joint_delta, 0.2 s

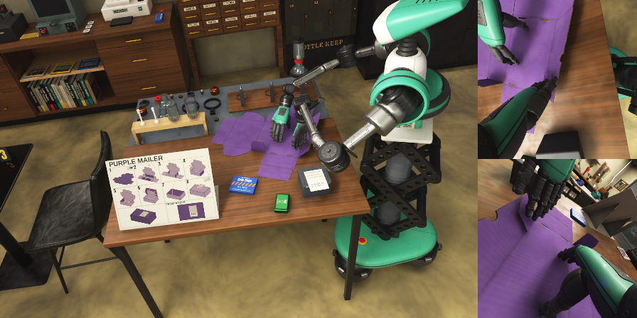R joints 63 26 -79 70 95 -49 -52, 521 -11 815, 2 3 -100, 15 99 3, 96, tips 16 -12 122, 21 106 124, 4 106 125, -13 106 122, -28 103 103. L joints 54 41 -64 111 64 -105 21, 341 147 893, -53 46 -71, -54 46 71, 30, tips 55 -104 75, 26 -144 96, 4 -153 101, -18 -145 98, -40 -123 85. Torso joints 301. Base. Camera 82 1451 2069, 32 -66 -67, -94 -33 -12

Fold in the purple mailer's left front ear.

R492487491475499495491492t503503500i500500500m501494503r500500500l500501499 L497501501500500502498501i503499499m500499500r500499499l500500500 B500500500
